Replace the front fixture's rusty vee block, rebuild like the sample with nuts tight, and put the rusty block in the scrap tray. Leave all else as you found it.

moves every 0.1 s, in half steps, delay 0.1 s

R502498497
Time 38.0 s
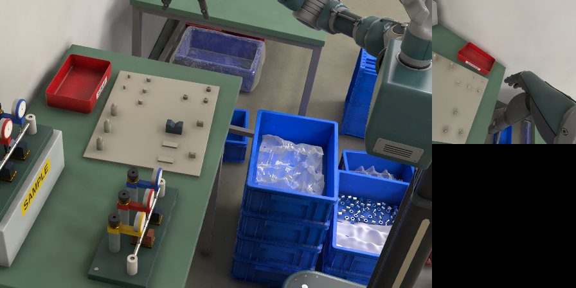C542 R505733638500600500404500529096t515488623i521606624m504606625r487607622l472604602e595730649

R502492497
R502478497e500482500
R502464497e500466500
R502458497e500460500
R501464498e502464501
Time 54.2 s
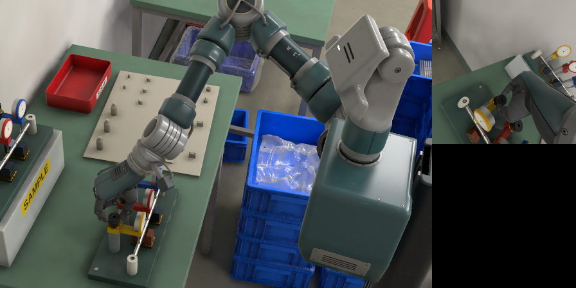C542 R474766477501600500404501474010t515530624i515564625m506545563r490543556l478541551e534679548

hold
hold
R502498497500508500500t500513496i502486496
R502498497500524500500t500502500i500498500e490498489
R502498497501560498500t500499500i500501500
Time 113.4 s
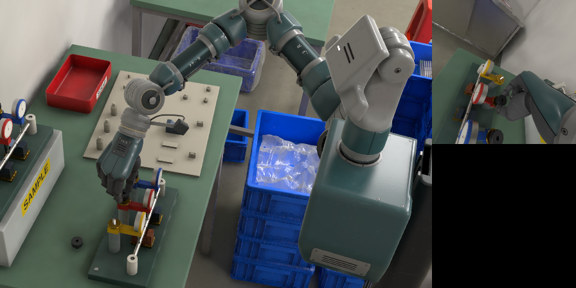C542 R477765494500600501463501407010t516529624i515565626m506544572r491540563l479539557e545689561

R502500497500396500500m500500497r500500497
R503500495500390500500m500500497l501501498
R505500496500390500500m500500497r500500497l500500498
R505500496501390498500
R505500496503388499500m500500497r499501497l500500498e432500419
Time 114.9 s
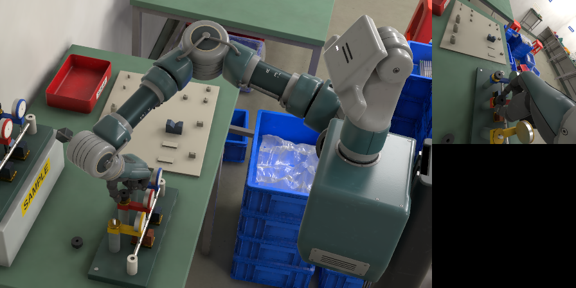C542 R478765494501600500546500589011t517528624i515563625m507545563r490542556l478541551e517689529

R504500498502388501500
R504498498502388501500t496513496r500501499l500501500
R504498498499388502500
R504500498499388502500e553468563
R504500498500388500500
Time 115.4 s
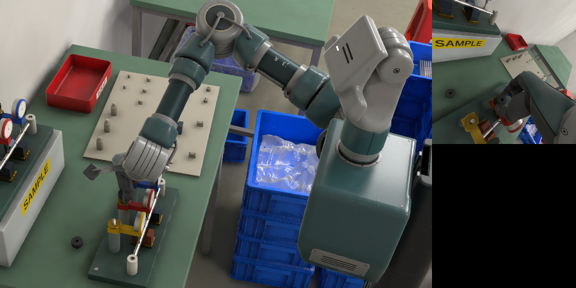C542 R477765494500600500447500585011t516528624i515564626m507545563r490543556l478542551e527680541

R504498498500388500500
R504498498500388500500
R505498496499388502500e574494564
R505498496499394502500
R504498498499428502500
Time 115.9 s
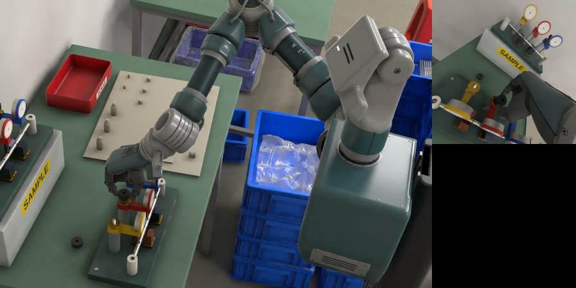C542 R477765494501600501400501499011t515529624i515564626m507545563r490543556l478542551e544678557

R504498498497470501500
hold
hold
R504498498499510502500t498510497i502487496e501514505
R504498498500524500500t499504499i501495499e496528507
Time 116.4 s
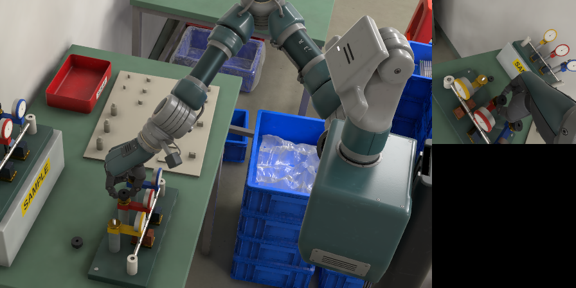C542 R477765494500600501402500478011t515529624i515564626m507545563r490543556l478542551e546678559

R505500499500558500500t501500500i500501500
R505500499500592500500t501499500
R505498496500608500500t501498500i500501500e431504444
R502498497500612500500t500497500i500501500
R502500497502612501500t500497500i500502500
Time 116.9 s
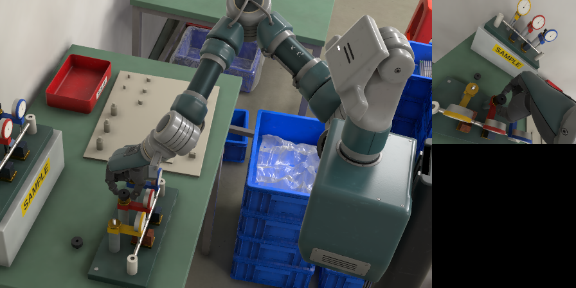C542 R478765495500600500412500548014t515527624i515567626m507545563r490543556l478542551e532683549

R504500498503610499500t500499500e436506424
R505500496501610498500m500499505r500498504l501498502
R503498495500612500500t500499500m500498507l500499503e456512438
R504500498500612500500i500500499m500498507r500498507l501498506e463516445
R502498497502610501500m500498504r500500504
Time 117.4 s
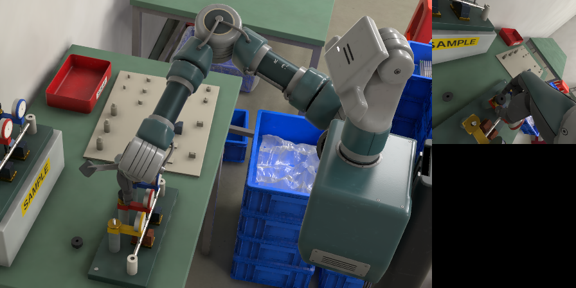C542 R478765494500600500497500600016t515525624i515569626m507543568r490541559l478540554e519686532

R502500497500610500500m500499503r500500502l500500503
R501500498500610500500r500500502l500500502e485514475
R501500498500610500500m500501502
R500498496500608500500r500500502e497514498
R502500497500608500500r500500502l500500501
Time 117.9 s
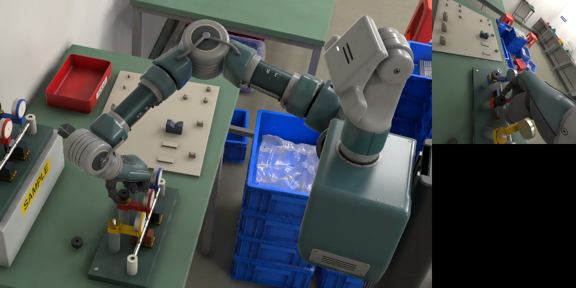C542 R478765494500600500584500553016t515524624i515569625m507542572r490541564l478539559e516692527

R499500497500610500500m499501501
R501500498500610500500m499501501
R501498498499610502500
R501498498499610502500
R501500498499610502500m500500501
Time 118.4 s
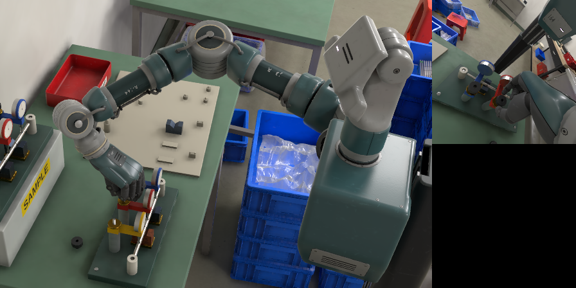C542 R478765494500600501589500455017t515524624i515570625m506543574r490541566l478539559e523695540

R501500498499610502500
R501498498499610502500
R501498498501610503500
R501498498501608503500
R502498497499604502500
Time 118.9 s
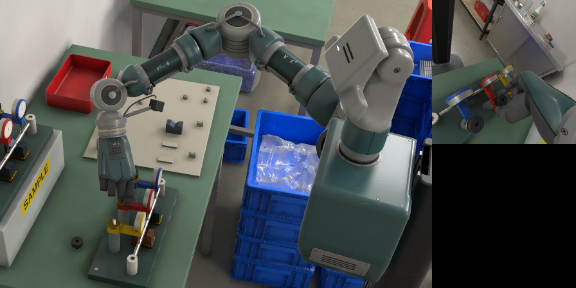C542 R477765494501600501506501400017t515524624i515570625m506543574r490541566l478539559e540691558

R502498497499596502500
R503496495498566503500
R503496495498528503500
hold
hold
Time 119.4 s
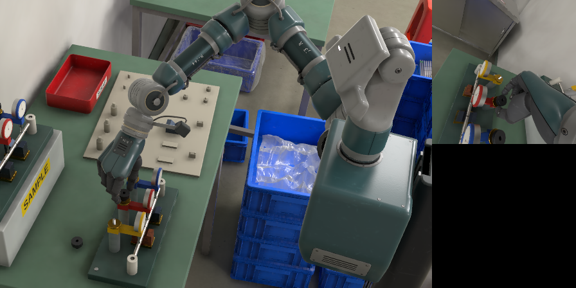C542 R477765494500600500449500414017t515524624i515570625m506543574r490541566l478539559e547681560

hold
hold
R502500497503498499500t500502500i500497500
R502500497503496499500t500503500i500496500
R500498496501494498500t500503500i500496500
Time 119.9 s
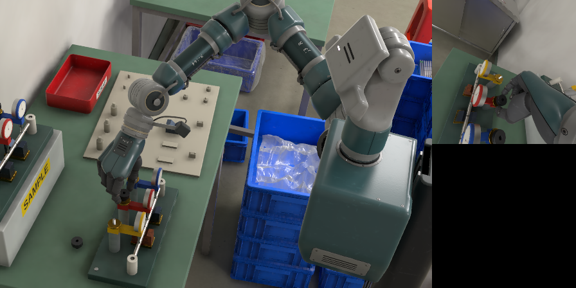C542 R477765494500600501450501413014t515526624i515568625m506543574r490541566l478539559e546681560

R502498497500494500500t500503500i500496500
R501500498500490500500t500500501i500496500
R501500498500480500500t500499500i500499500
R502500497500448500500t501504499i501495498m500500499r500500499
R502500497501414498500t501510498i501490497m500500497r500500497l501500497
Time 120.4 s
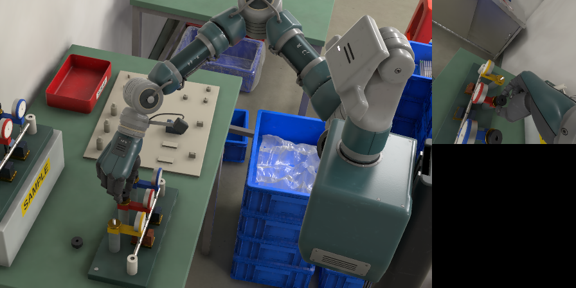C542 R477765494500600501471501404012t515527624i515565625m506543574r490541566l478539559e544687560

R502500497501396498500t501512497i502488496
R502500497500390500500m500500497r500500497
R503500495500390500500t499511497i502488497m500500497r500500497l501501498
R503500495501390498500m500500497l501501498e429510424
R505500496501388498500m500500497r500500497l500500498
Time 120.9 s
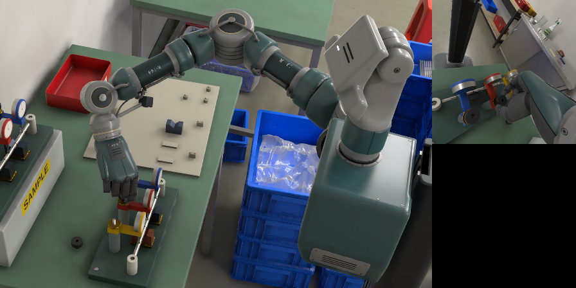C542 R477765494500600500565500424011t516528624i516563625m506543569r490541561l479540555e527697547

R505500496503388499500m500500497l500500498
R505500496503388499500m500500497r499500497l500500498
R505500496503388499500
R505500496502390501500i501491497m500500497r500501498l500501498
R505500496502390501500e482480461
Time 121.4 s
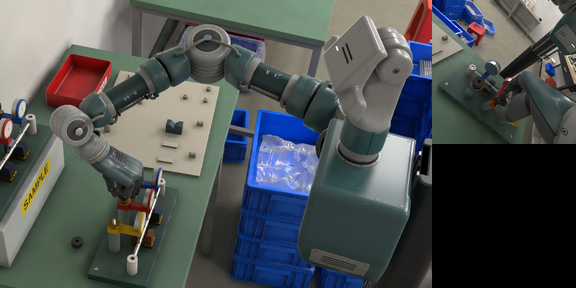C542 R478765494500600500599500517011t517527624i516563625m506544565r490541558l479540552e517696531

R504500498503388499500
R504500498503388499500m500501499r499501499l500501499
R504500498502388501500
R504500498502388501500e511464509
R504498498502388501500
